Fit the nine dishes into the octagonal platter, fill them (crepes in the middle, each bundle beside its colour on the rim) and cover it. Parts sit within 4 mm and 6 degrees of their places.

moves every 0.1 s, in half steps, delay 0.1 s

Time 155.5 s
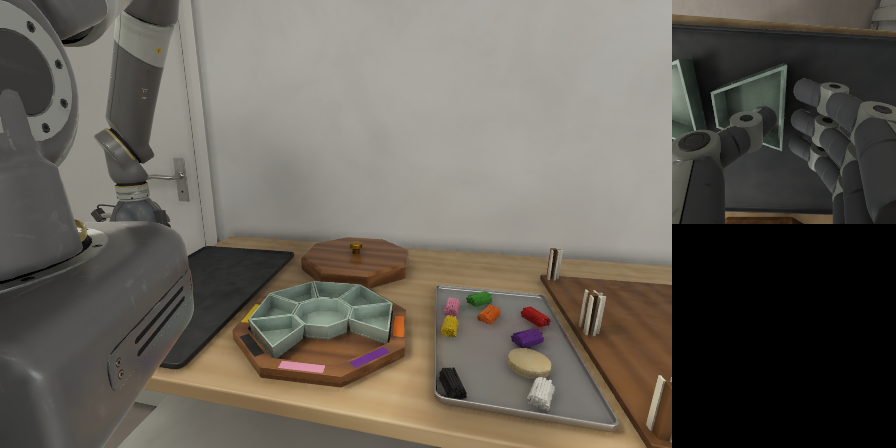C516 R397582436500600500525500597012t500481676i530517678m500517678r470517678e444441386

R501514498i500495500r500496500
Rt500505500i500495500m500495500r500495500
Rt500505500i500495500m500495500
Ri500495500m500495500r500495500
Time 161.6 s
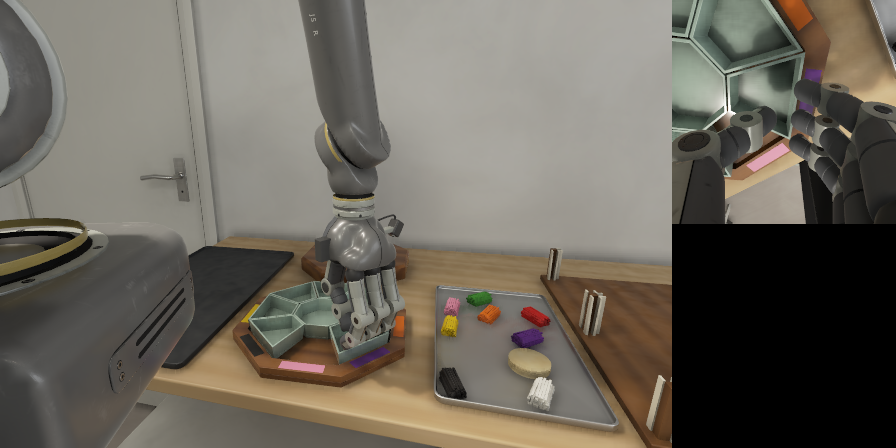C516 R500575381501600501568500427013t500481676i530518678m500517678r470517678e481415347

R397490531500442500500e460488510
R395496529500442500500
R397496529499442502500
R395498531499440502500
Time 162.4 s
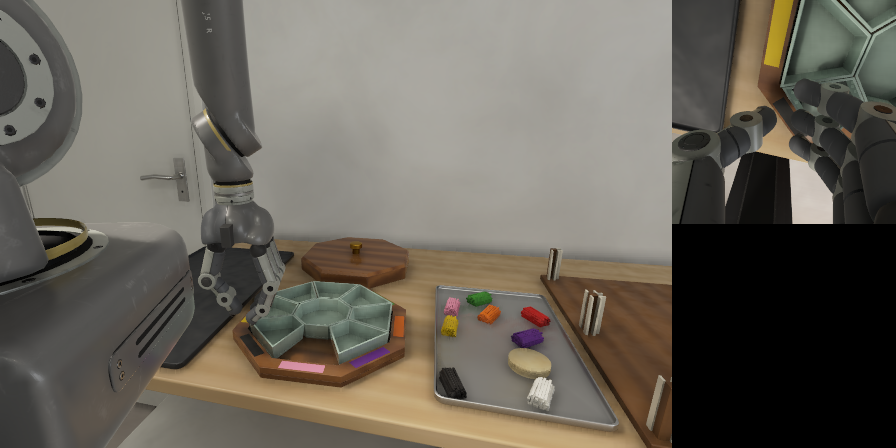C516 R454574395501600500600499509013t500481676i530518678m500517678r470517678e460413356

R397500531499442502500e475512526
R399500532499442502500e470514527
R395502531499440502500e470516529
R395500531502440501500e472518530
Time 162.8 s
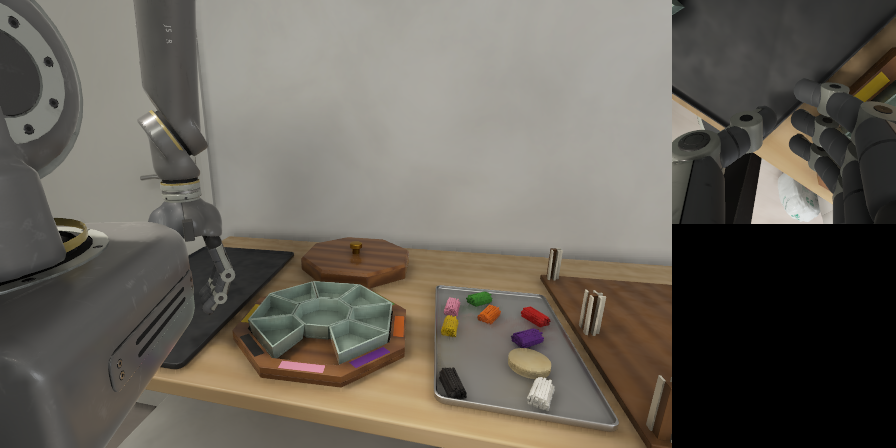C516 R431574401500600500585500553013t500481676i530518678m500517678r470517678e453416363

R397500529502442501500e471520532
R397502529499442502500e471524534
R397502529499442502500e470530536
R399504530500442500500
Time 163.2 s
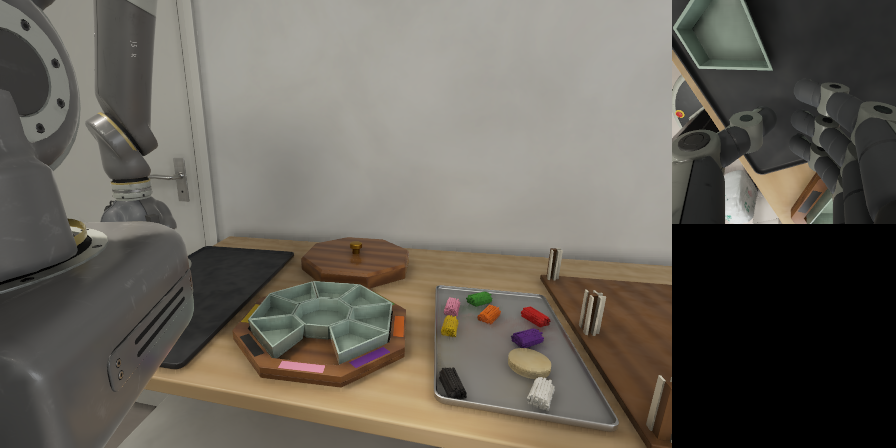C516 R408574408500600500553500585013t500481676i530518678m500517678r470517678e446422370

R406506527500446500500
R431508519499462502500
R460506512501478502500
R486502505
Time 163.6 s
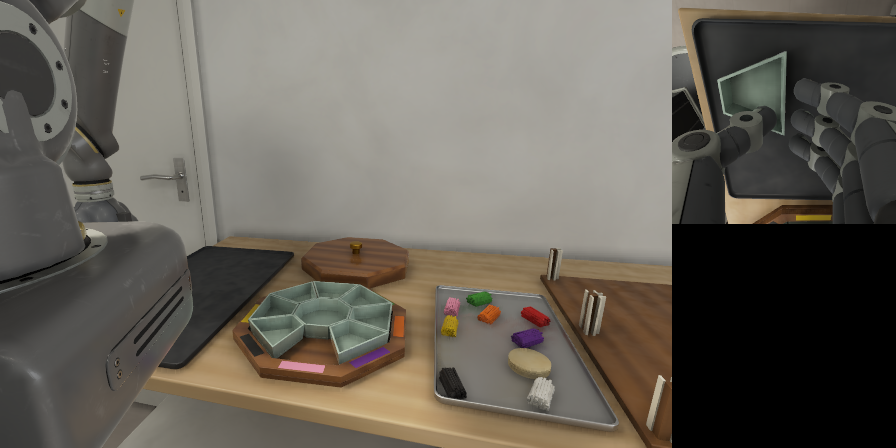C516 R392576412500600500525500597013t500481676i530518678m500517678r470517678e440428376

R498500501
R500500500500500500500
hold
hold
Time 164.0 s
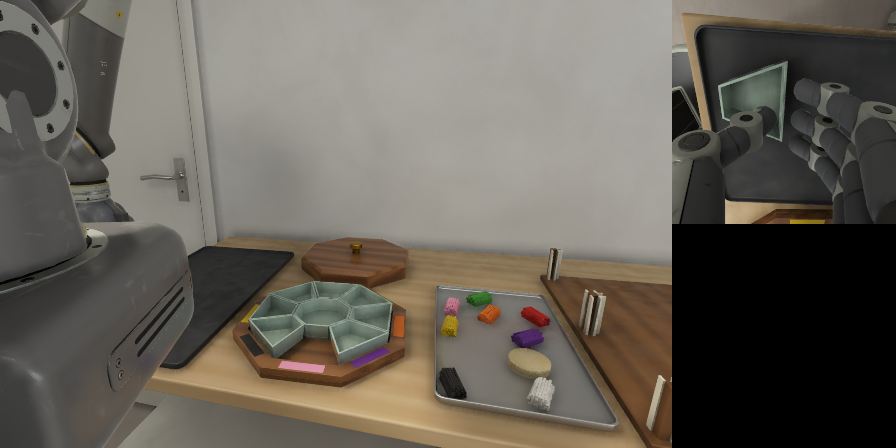C516 R391576412500600500524500597013t500481676i530518678m500517678r470517678e440428376

R502510501
R502522501500502500500
R502532501
R500534500t500504500i500496500m500496500r500497500
R501524498i500495500r500496500
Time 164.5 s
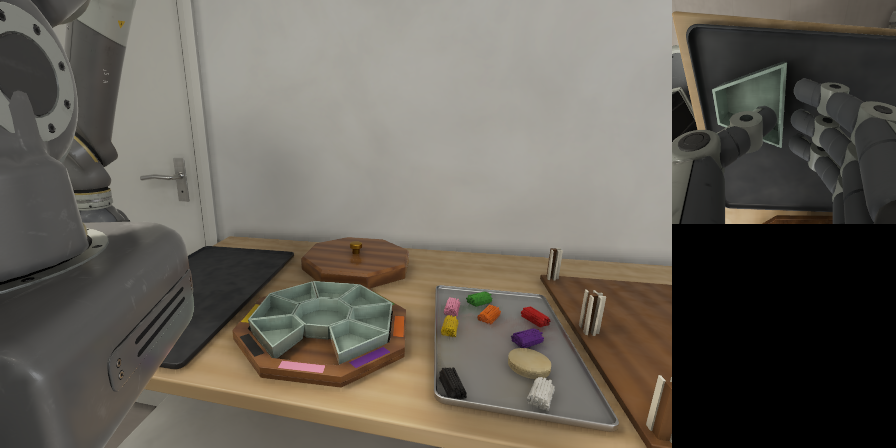C516 R392581413500600500524500597013t500481676i530518678m500517678r470517678e438432380

R501512498t500504500m500496500r500496500
R500504500t500504500i500495500m500496500r500496500
R500502500t500504500i500495500m500496500r500496500
Rt500504500i500495500m500496500r500496500
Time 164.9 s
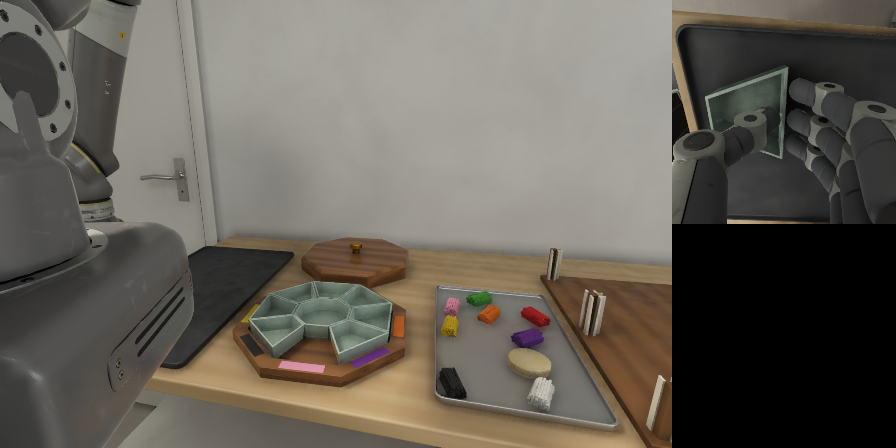C516 R392584412500600500525500597004t500485676i530512678m500512678r470513678e437433380

Rt500504500i500495500m500495500r500495500
Rt500501500i500499500m500499500r500501500
Rt500510496i500495498m500495498r500496498
Rt500520489i500490494m500491495r500491495
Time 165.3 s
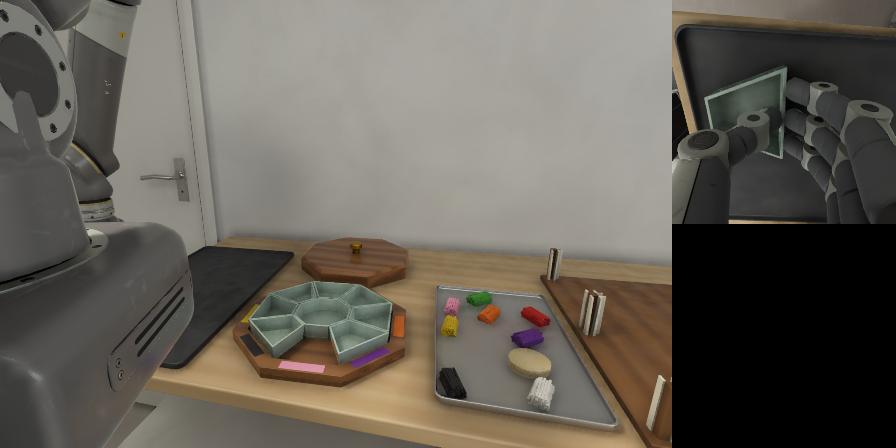C516 R392584412500600500525500597000t500487676i530509679m500510678r470511678e437433380

Rt500527484i500485492m500486493r500486493
R500498500t500525485i500486493
R500490500t500525486m500486494r500486494
R502478499500502500500
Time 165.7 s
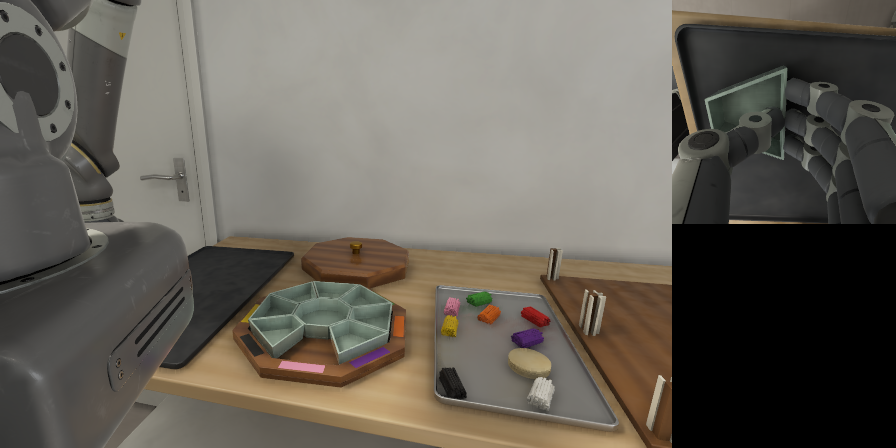C516 R392583412500600500525500597000t500489675i530508677m500509677r470510677e437432380

R516460494500516500500e523470475
R532446488500532500500e531456460
R553454479500548500500
R565472471500562500500
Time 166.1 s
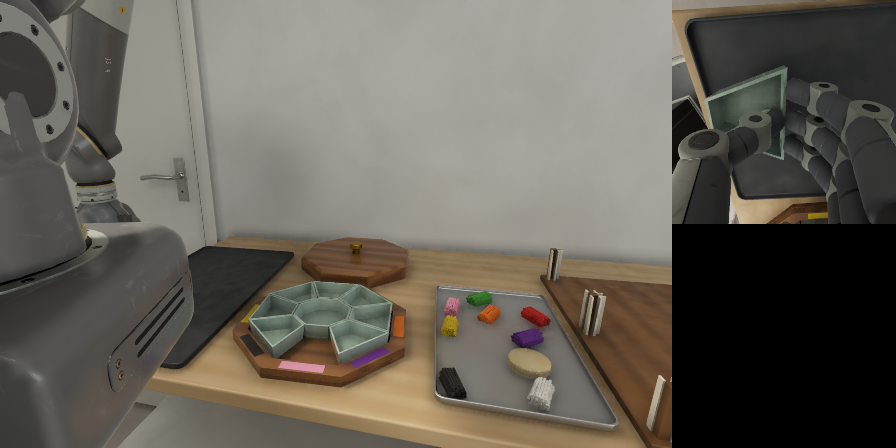C516 R399574410500600501546500589000t500489675i530508677m500509677r470510677e442424372

R570486469500568500500
R572490471498568499500
R572492469498568499500
R572496469500568500500
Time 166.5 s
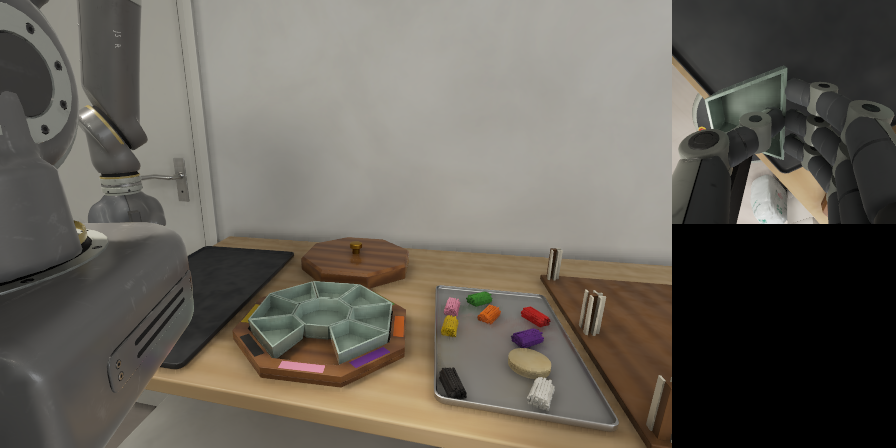C516 R414571403500600500585500553000t500489675i530508677m500509677r470510677e445416363

R572498471500568500500
R572498471498566499500e521484474
R572498469498566499500e521486476
R572498469500568500500e516486477
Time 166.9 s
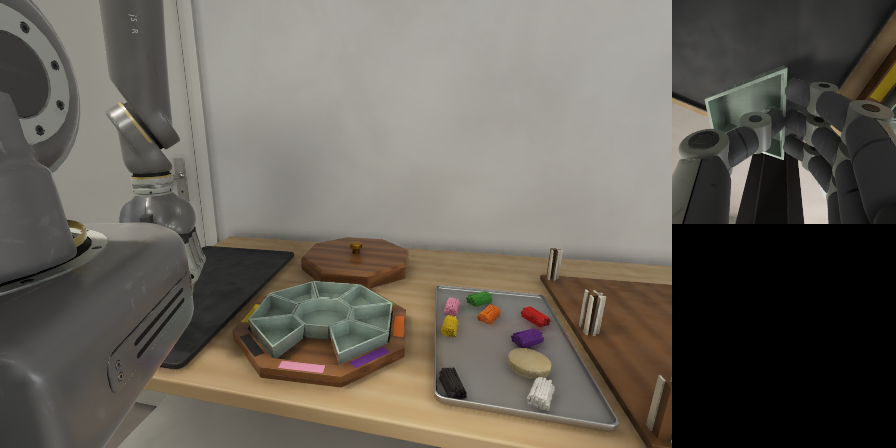C516 R430571396500600500600500504000t500489675i530508677m500509677r470510677e449412357

R572500471501568498500
R572500471501566498500
R570500470500568500500
R570498469500568500500
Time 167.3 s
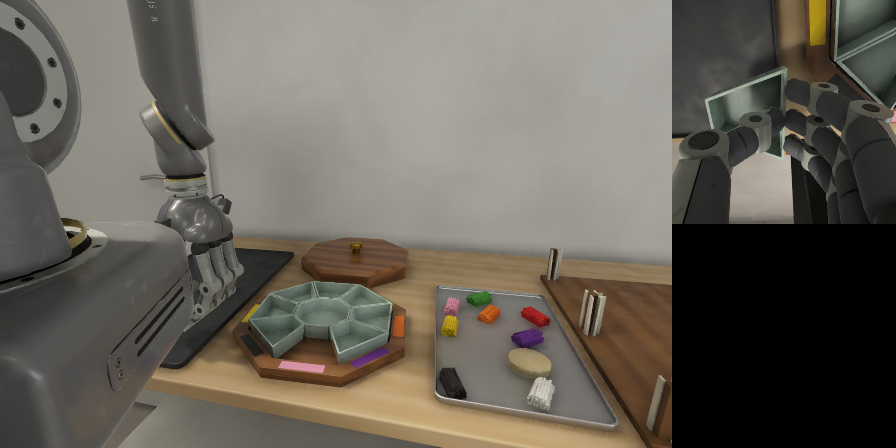C516 R446571390500600501588500453000t500489675i530508677m500509677r470510677e452410353

R572498469498566499500
R572500469498566499500
R572500471501568498500
R572500469501568498500
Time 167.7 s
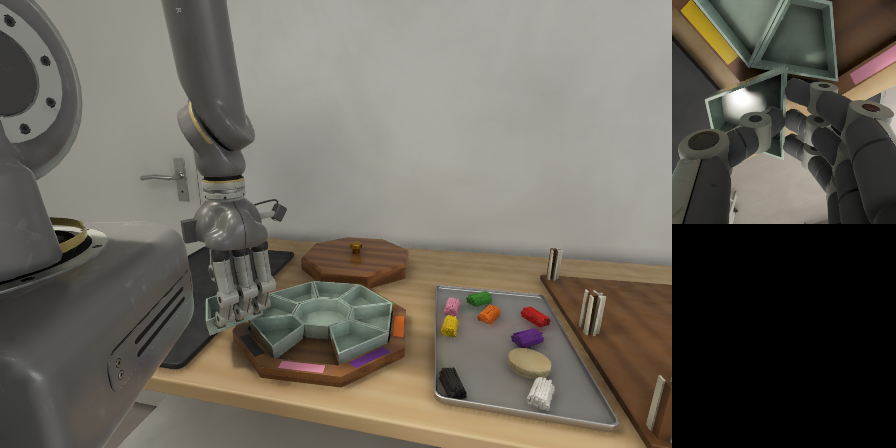C516 R462571383500600500552500415000t500489675i530508677m500509677r470510677e456409349

R570502469500568500500
R572502471500568500500e532502488
R572504471501566498500e532502490
R565504471499562498500e526504494
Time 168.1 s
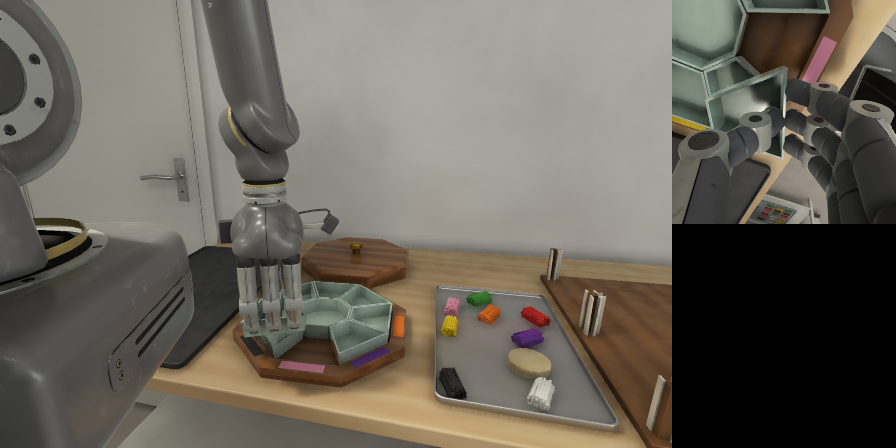C516 R478571376500600501502501400000t500489675i530508677m500509677r470510677e464409347

R546506481498544499500e518506501
R527506491500526500500e511506505
R512504495501512498500
hold
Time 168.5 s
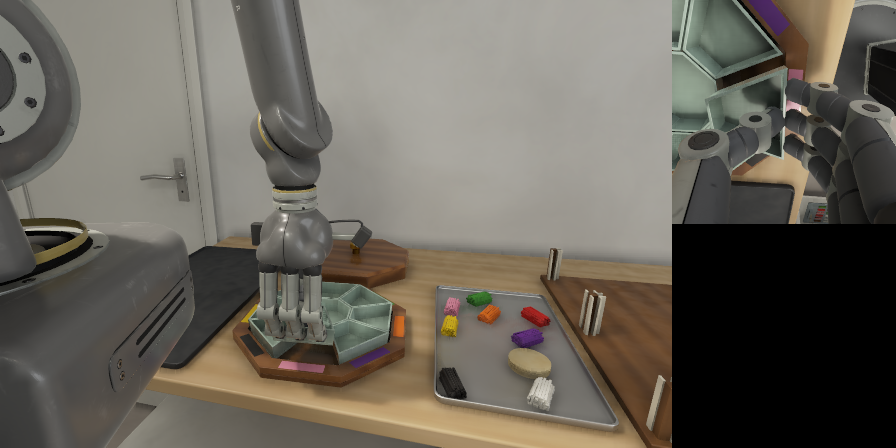C516 R486573373500600500478500402000t500489675i530508677m500509677r470510677e467410347

hold
hold
R500508500
R500516500500502500500
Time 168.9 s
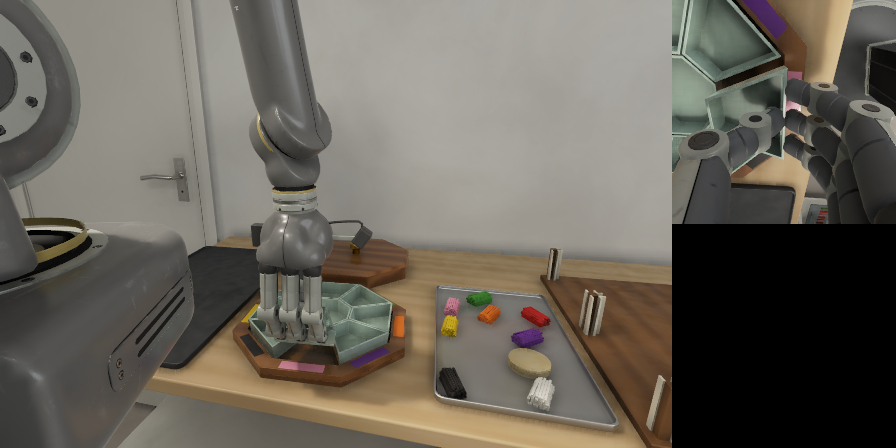C516 R485573373501600500478500402000t500489675i530508677m500509677r470510677e467410348

R501522504e503516528
R500526506e504520532
R500528506e513522528
R501528504t500519491i500490496m500489495r500489496e519522523
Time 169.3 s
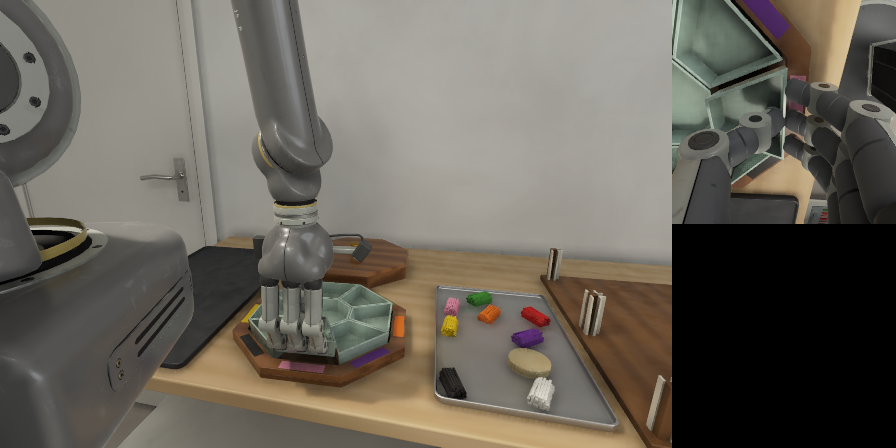C516 R486579374501600500477500403000t500489675i530508677m500509677r470510677e469415354

R501522502t500506498i500496499m500496499r500496499e514516518
R500514500t500499500i500501500m500501500r500501500e510512511
R500506500t500498500i500502500m500502500r500502500e505506503
R500502500t500497499i500503499m500503499r500503499e502502501
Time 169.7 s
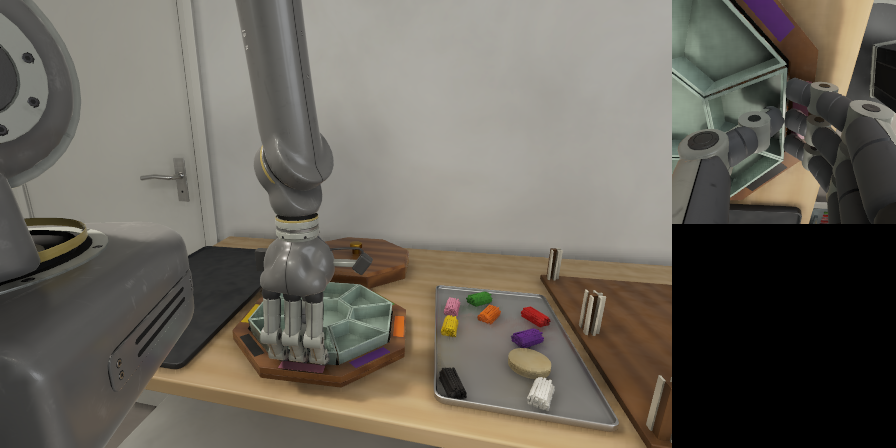C516 R486583375501600500477500403001t500487676i530510678m500511678r470511678e471417357

Rt500496499i500504499m500504499r500504499
Rt500494500i500506500m500506500r500505500
hold
Ri500504501r500503501
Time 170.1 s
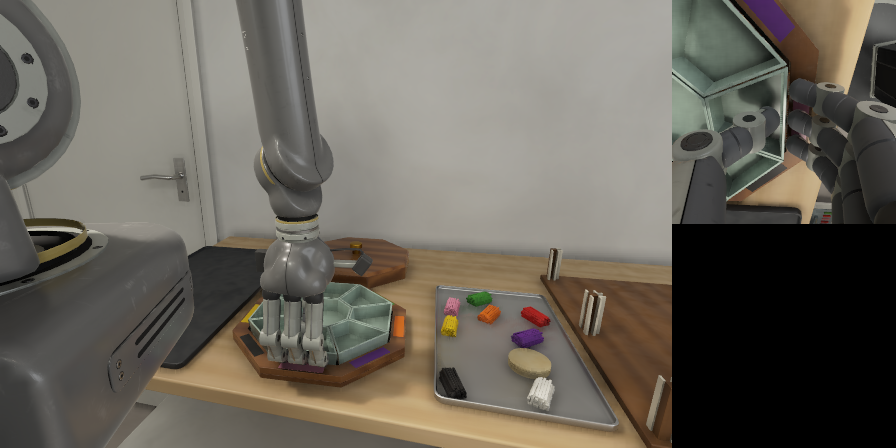C516 R486583375501600500477500403011t500482675i530515677m500516677r470516677e471417357

R500498500
R500484500
R501470498
R499462498
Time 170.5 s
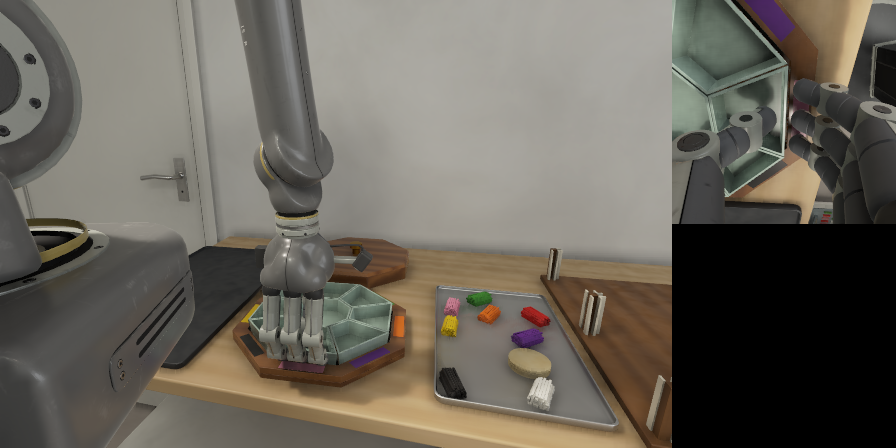C516 R486579375501600500478500403013t500480675i530517678m500517678r470517678e469415355

R500462500
R499476502
R500492500
hold
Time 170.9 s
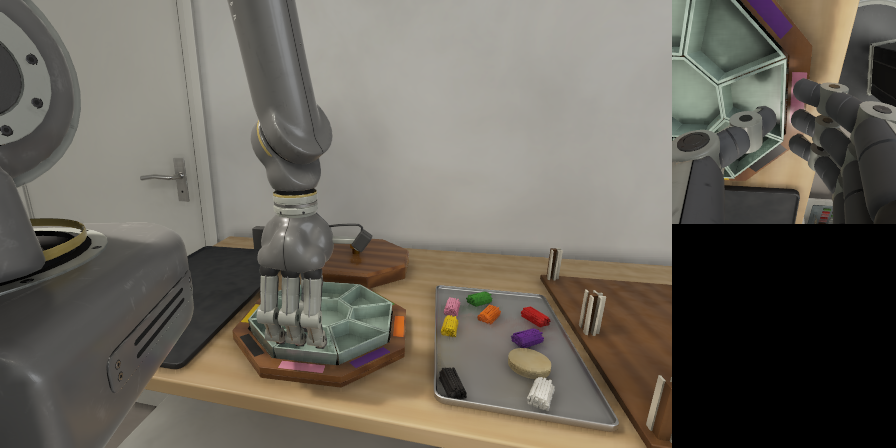C516 R486574374501600500478500403013t500480675i530517678m500517678r470517678e465411350

hold
Rt500499501i500501500m500501501r500501501
Rt500489505i500516504m500511504r500515504
Rt500470508i500549506m500534507r500548506
Rt500443504i500581495m500556503r500581494
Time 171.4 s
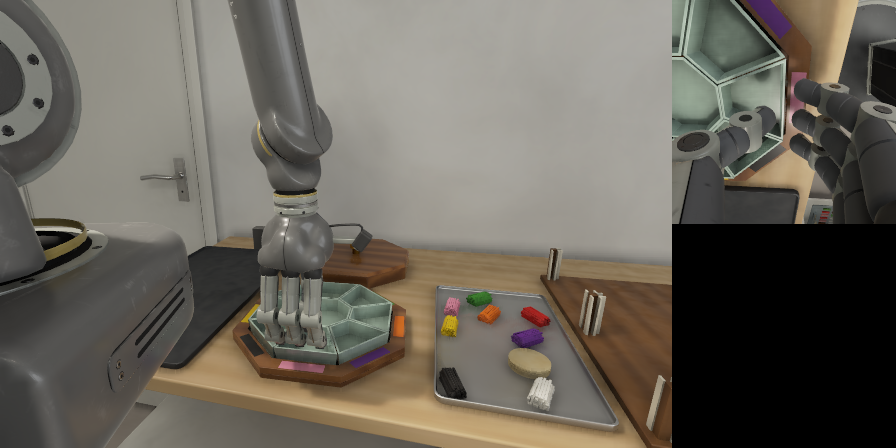C516 R486574374501600500478500403023t500476678i530524680m500522680r470524680e465411350

Rt500440498i500588478m500557498r500582484
Rt500450493i500556480m500545493r500556480
Rt500472493i500526486r500526486
Rt500486495i500515489r500515489
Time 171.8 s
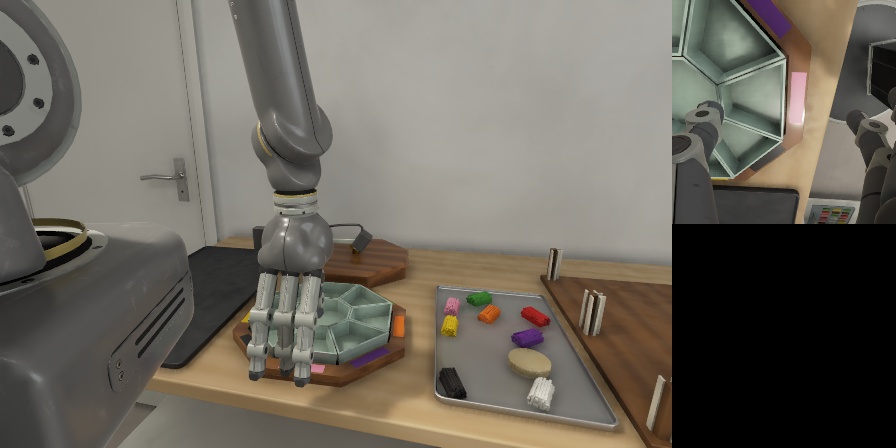C516 R486574374501600500478500403145t500416679i530613666m500584680r470609669e465411350

Ri500511491r500513490
R500496500t500501499m500496500r500511492
R502482501t500510499m500488500e494488482
R508462500500496500500t500511499m500488500e488478466
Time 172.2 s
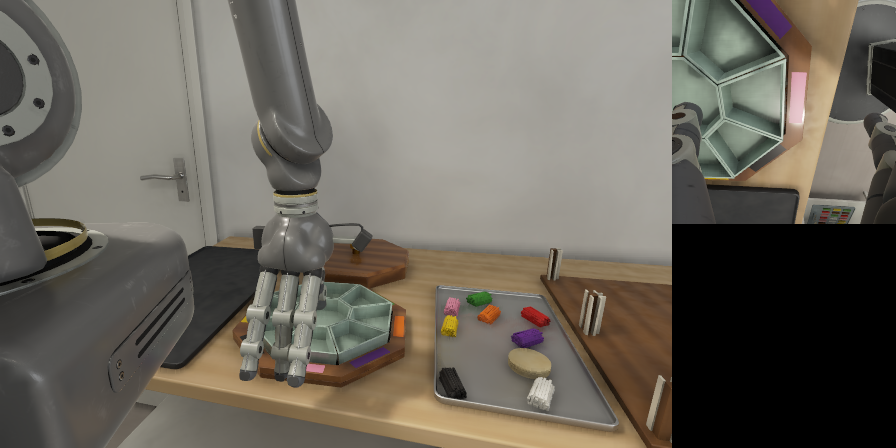C516 R486573374501600500478500403152t500410676i530622659m500588678r470624658e464410349

R533444498500486500500t500510499m500489499e488472449
R563436498500474500500t500508499m500489499e499476442
R585448497498464499500t500507500m500488500e518488455
R600466497498460499500t500507500m500487500
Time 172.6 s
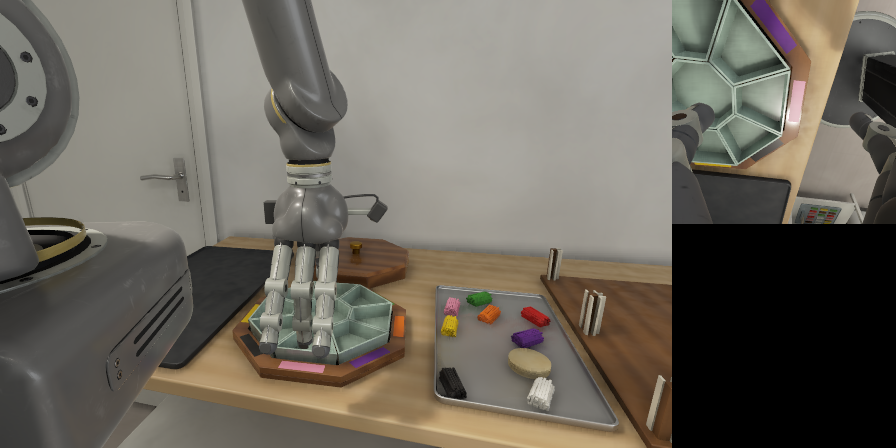C516 R495561374501600500492500400126t500423676i530622660m500572678r470625657e465405338

R606480498499458502500t500507500m500487500
R608490497499456502500t500507500m500488500
R607496495500454500500t500508500m500487500
R606498496501454498500t500508500m500487501
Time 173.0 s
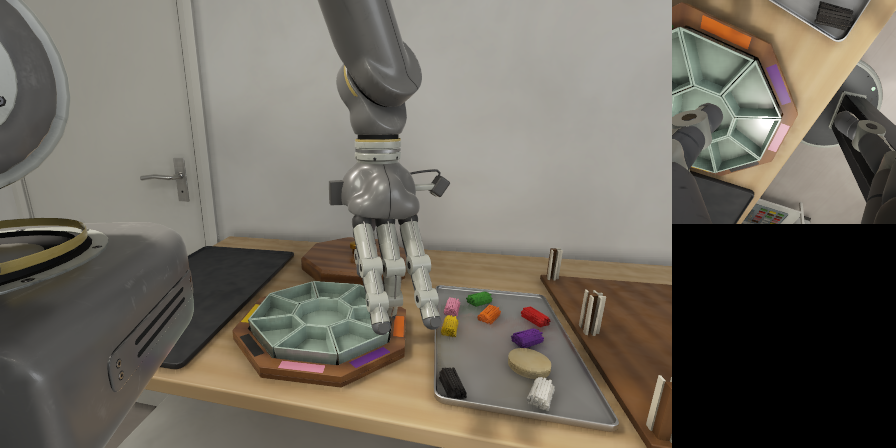C516 R519557374500600500525500403104t500430676i530622660m500557678r470625657e476408336

R606500496501456498500t500509500m500495500
R608502497498456499500t500510500m500495500
R608506497500456500500t500510500m500496500e568536493
R606512496501456498500t500510500e571540489
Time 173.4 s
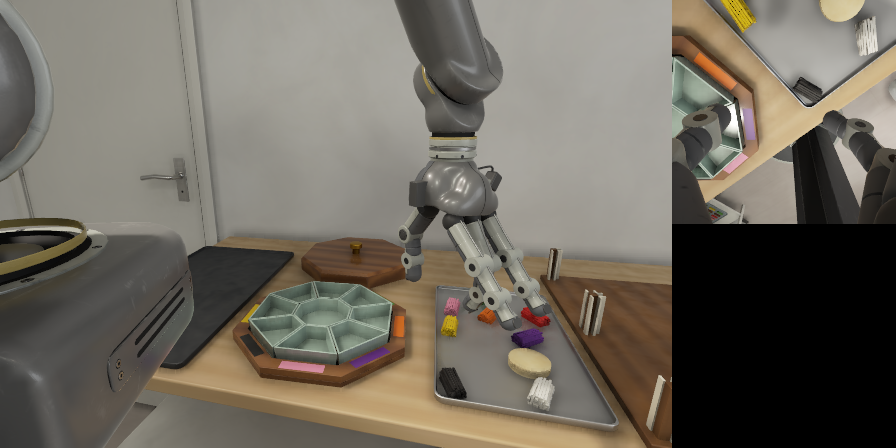C516 R543557373500600499557499418086t500439676i530622660m500548678r470625657e491416336

R602524495501456498500t500510500e572546494
R596538498501460498500t500509500m500499500e573556498
R579560498501468498500t500505499i500502498m500489498r500498502
R558572499501476498500t500502500i500503497m500500499r500499500
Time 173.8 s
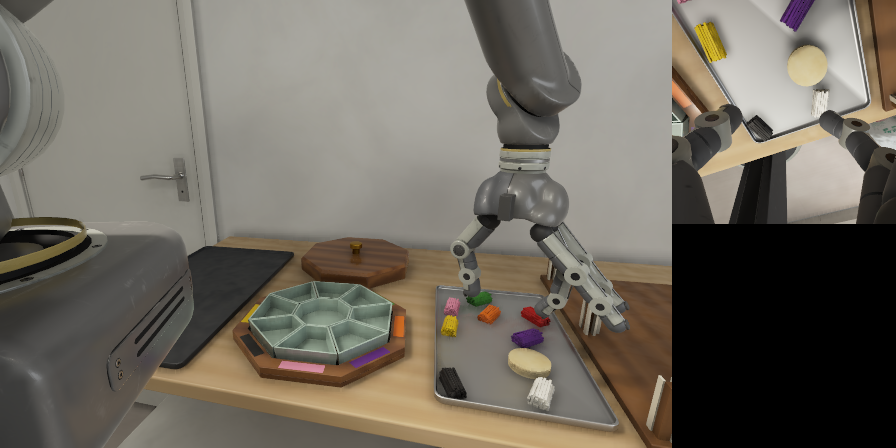C516 R565564372500600499580499440072t500450676i530622660m500545678r470625657e507428335

R531560500501486498500t500505499i500503498m500494499r500499501
R510540501t500502500i500505496m500505501r500500499
R500518500i500504496m500504501r500504496
R498504501501500498500i500502498r500503497
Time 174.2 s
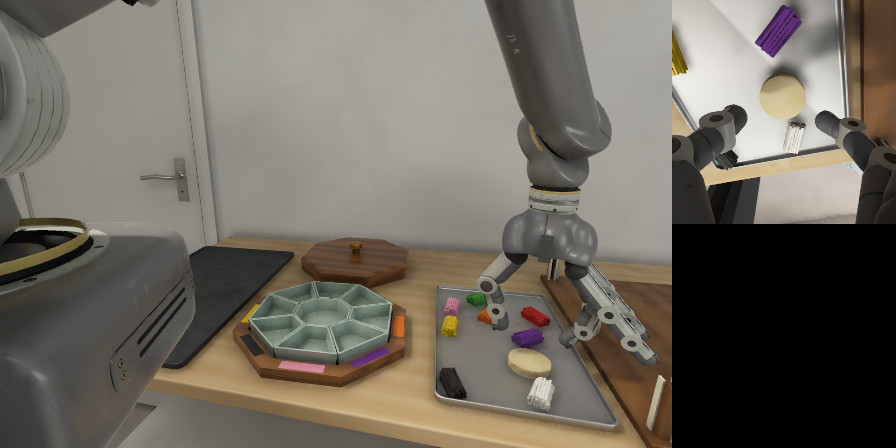C516 R571576372500600499585499448065t500453676i530624657m500541678r470622660e513435337

Rr500505496
Ri500503497
R498502499r500504497
R500514500r500501499
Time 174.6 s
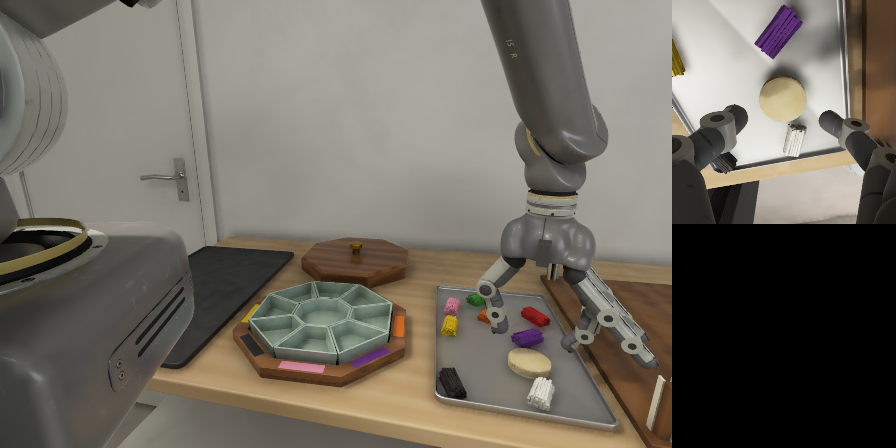C516 R571576372501600499585499448068t500453676i530623659m500545678r470625657e513435337

R501528502500502500500
R501538502
R499542502t500504500i500502498m500496500
R500530500t500512500m500488500
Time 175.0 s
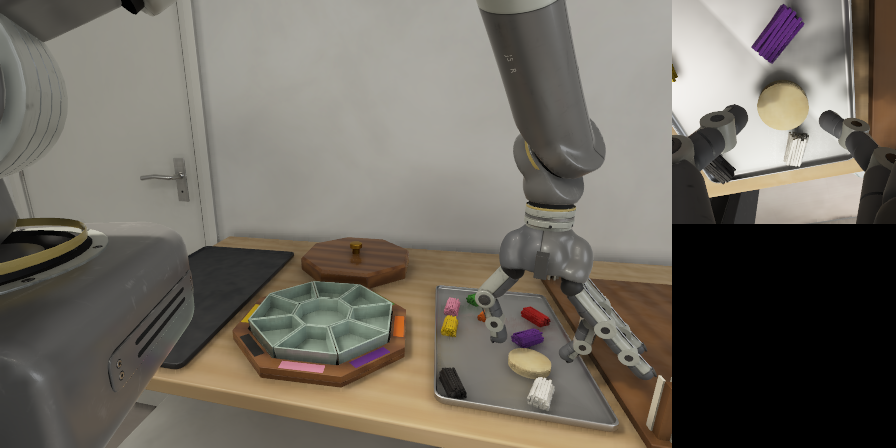C516 R571583373501600499585499447068t500453676i530623659m500545678r470623658e516440339

R500516500m500488500
Rt500501500m500498500
Rt500503499i500501499m500495498r500499501
Rt500503499i500497503m500494498r500495504
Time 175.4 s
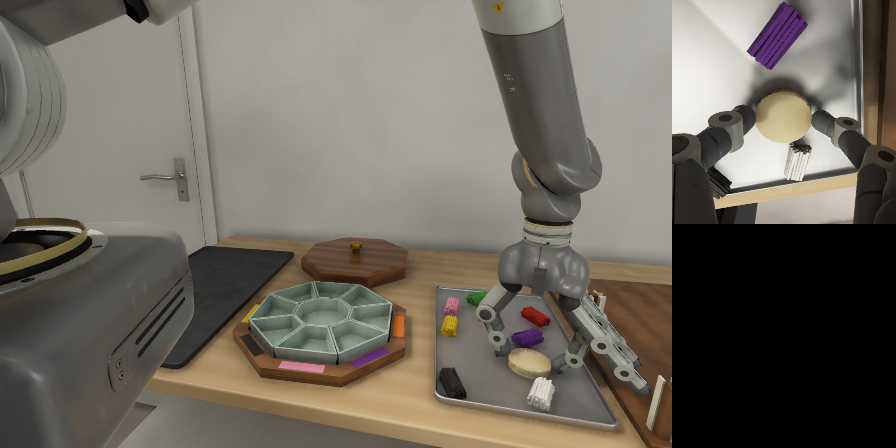C516 R571586373501600499585499447055t500460676i530621660m500537678r470623659e516441340

Rt500505499i500495504m500493498r500493506
Ri500494505m500494499r500493506
Ri500495504r500493505
Ri500495504r500496503
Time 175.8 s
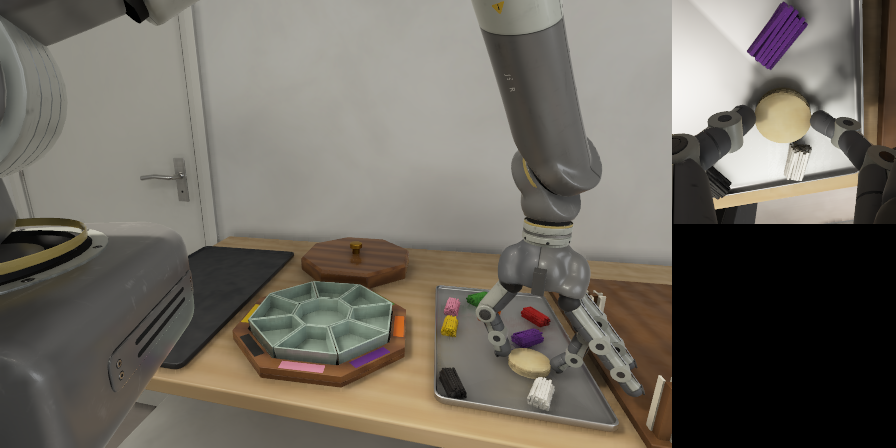C516 R571586373501600499585499447052t500461675i530616665m500536677r470615665e516441340

Ri500497502r500497502
Rt500505500r500496503
hold
R500496500
